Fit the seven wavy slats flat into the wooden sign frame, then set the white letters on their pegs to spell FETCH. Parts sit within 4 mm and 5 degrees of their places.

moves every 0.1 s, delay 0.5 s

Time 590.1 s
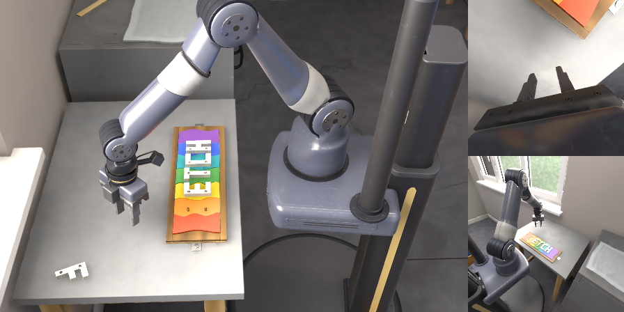C544 R439754454494600495572501431042e500638479

R479508478
R488508487
R495507495
R499504499
hold
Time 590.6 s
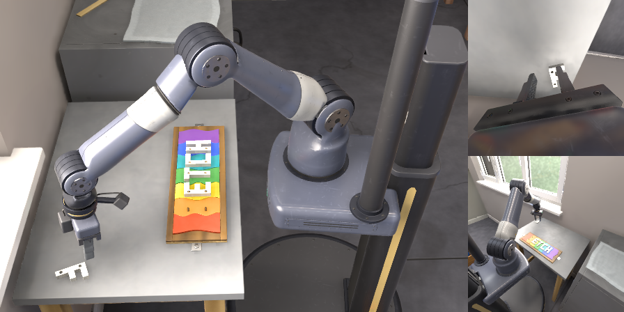C544 R419754432489599496544501410042e490652467

hold
hold
hold
hold
hold
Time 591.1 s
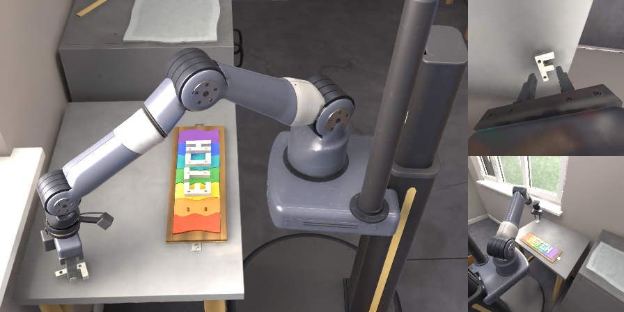C544 R413759426488599496542501409042e486661463

R501498501
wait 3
R501504501500501500500
R501508501
R501511500499501500500
R501512500499502500500
R501511501
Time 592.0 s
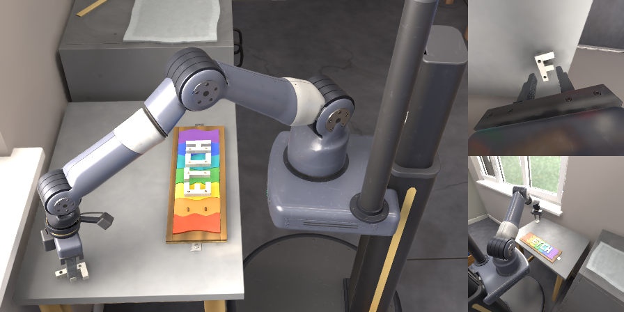C544 R413758426488599495542501409042e486661463

R501507501
R501503501
hold
hold
R501498500500500500479
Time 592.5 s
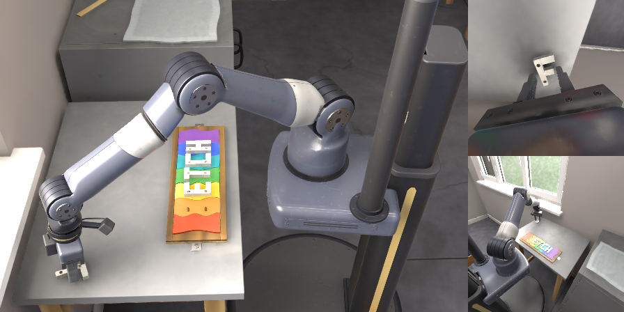C544 R413763425488599495540500408042e484663462

hold
R501499501
hold
hold
hold
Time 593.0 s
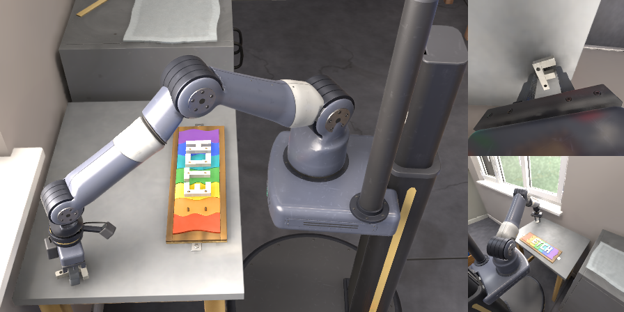C544 R413766425488599495540500408042e484664462

R501493501
R502485502
R510476507500498500500
R520473513500494500500
R531477520500479500500
R538487524500464499500
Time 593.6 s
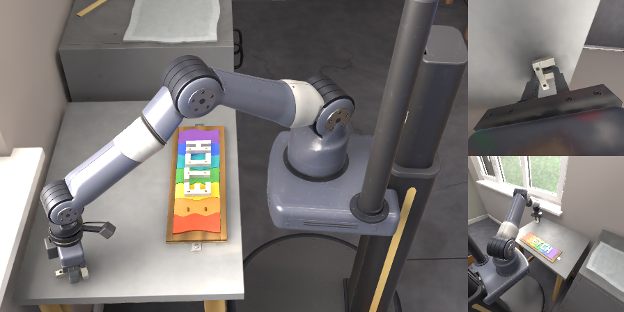C544 R413765425488599495540500408031e484664462

R538493524500456499500
R535497521500454499500
R533499520500452499500
R531499519500452499500
R529499519500453499500
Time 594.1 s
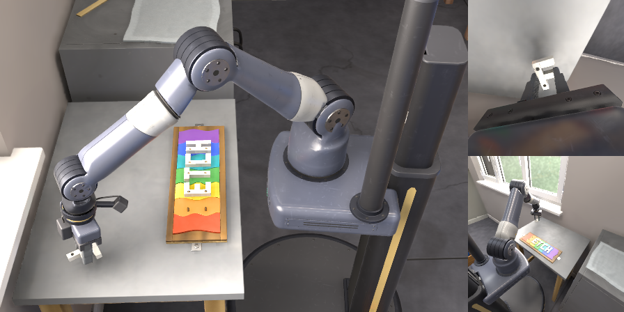C544 R423754432489599493560501420031e491652467

R529499519500452500500
R528499519500453500500
R528499519500453500500
R529499520500452500500
R530498521500452500500
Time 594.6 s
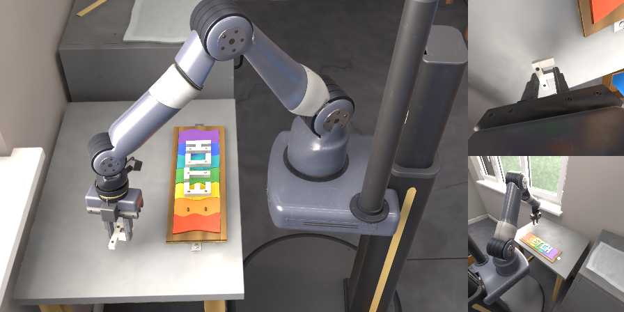C544 R440754443499599488600500494031e498640475

R532499522500453500500
R534499523500454500500
R536500525500458500500
R535501525500467500500
R531502522500481500500
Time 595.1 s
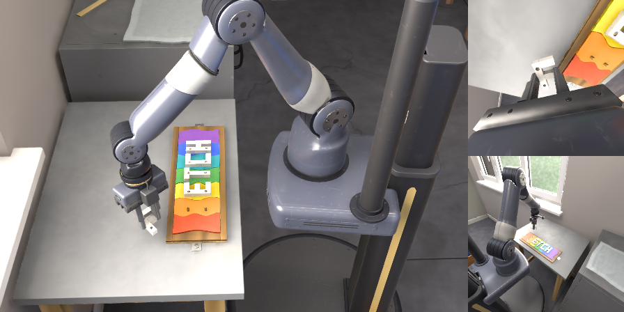C544 R456754453508599492567501574031e504635479

R526504518
R518505512500499500500
R510505507
R504503503
hold
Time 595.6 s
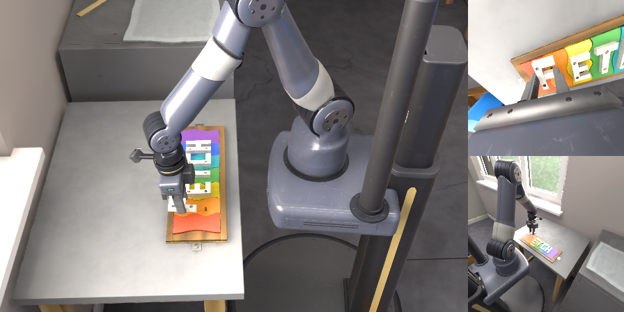C544 R474754466511599500500500600031e513628483

hold
hold
hold
hold
R500500500
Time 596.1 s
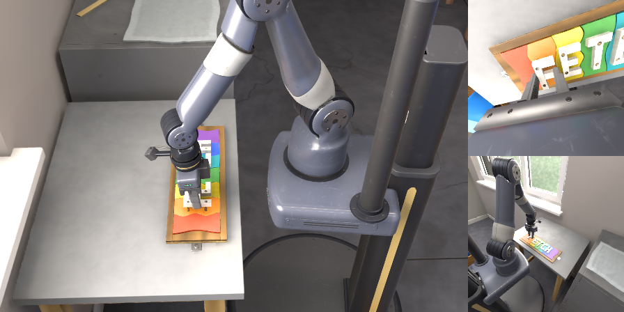C544 R481757471511599500497500600031e515626485

hold
hold
R500500501
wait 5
R500502501
R499505501500499500500
R499507501
R501508501
R501508501
R501508500
R501505500
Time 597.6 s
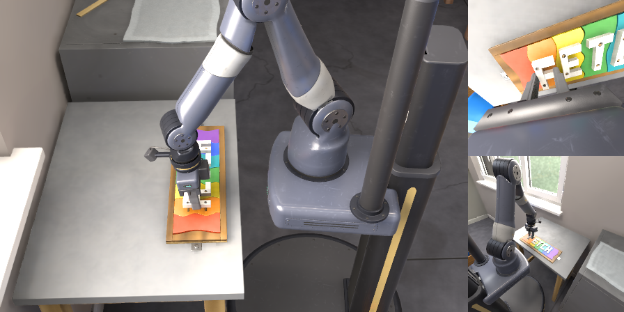C544 R480758471511599500497500600031e515627485

hold
hold
R500501501500500500510
R500501501500500500508
hold
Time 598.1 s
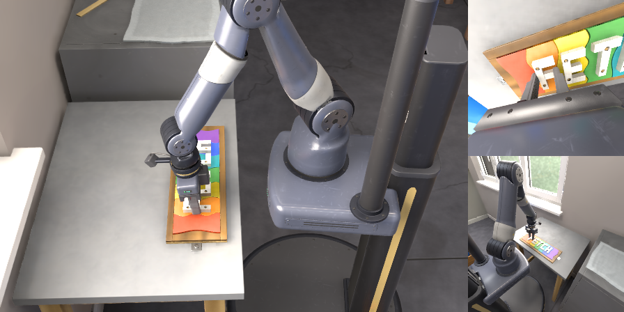C544 R480762471511599500496500600031e511629484

hold
R501497500
R501492500
R500484502
R500475503
R501469507
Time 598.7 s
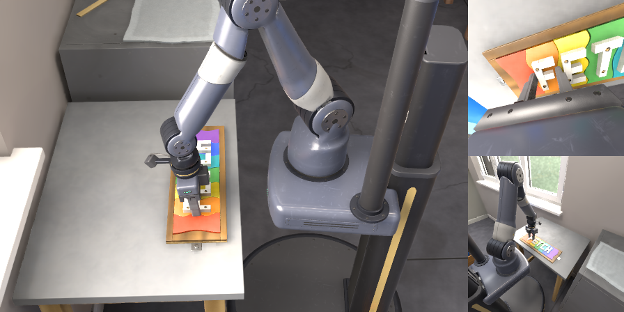C544 R480762471511599500496500600039e510629484

R501467512
R501469515
R501475514
R501483511
R500489507
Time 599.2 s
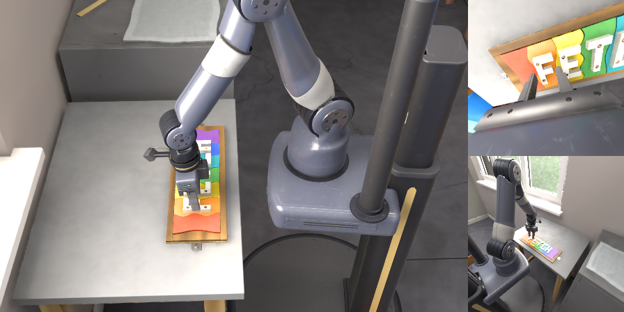C544 R480755471511599500496500600039e516626486

R500494504
R500497502
hold
hold
hold
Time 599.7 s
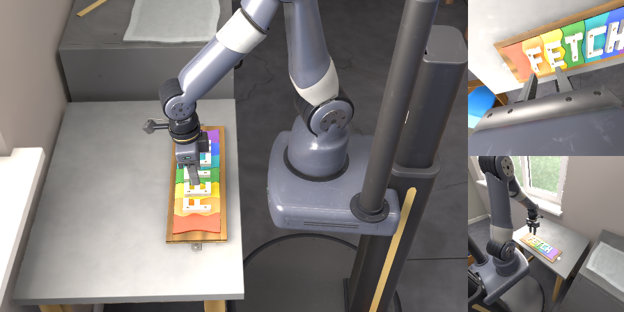C544 R480741477511599500496501600039e528620492

hold
hold
hold
R501500501
hold
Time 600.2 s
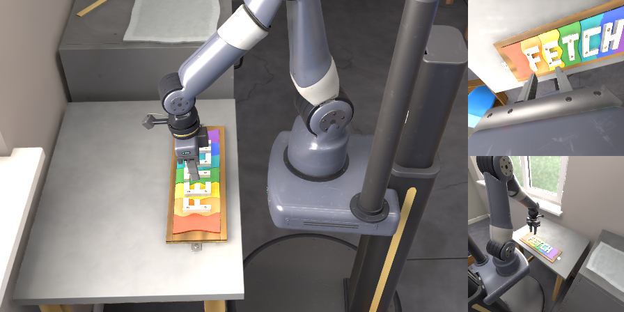C544 R480739478511599500496500600039e530620493

hold
hold
hold
hold
hold
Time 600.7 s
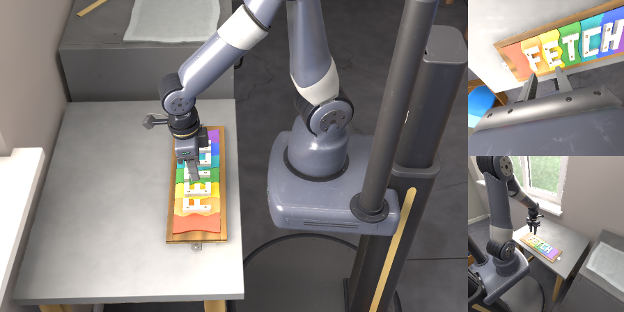C544 R480739478511599500496500600039e529620493

done
